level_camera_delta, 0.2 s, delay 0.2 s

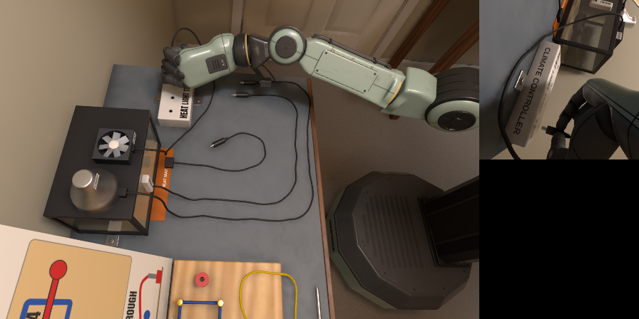R -112 533 489, -71 40 58, -66 -6 -75, 0, tips 23 42 128, 25 66 131, 8 53 77, -14 51 68. Camera 1423, 7 90 42, 100 -8 0

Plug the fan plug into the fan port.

R500509500499500500500t501505498i501496498m500500500r500500500
